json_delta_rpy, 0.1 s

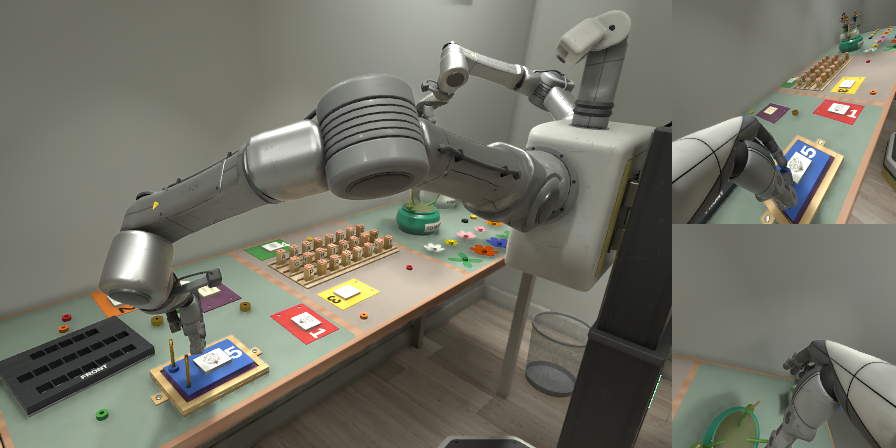R 602 -304 318, 1 0 -100, 87 -49 0, 104, tips 9 -10 133, 25 112 135, 7 113 135, -11 113 131. L 400 639 102, -12 -20 -97, -85 53 0, 1, tips 18 -38 123, 19 -64 124, 7 -47 74, -11 -44 65. Base. Camera -182 966 569, 62 -69 -36, -73 -68 5

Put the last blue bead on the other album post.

{"left": {"position": {"x": 1.0, "y": 6.4, "z": 0.8}, "rotation": {"roll": 0.1, "pitch": 0.0, "yaw": 0.4}, "grip": 0.00}}
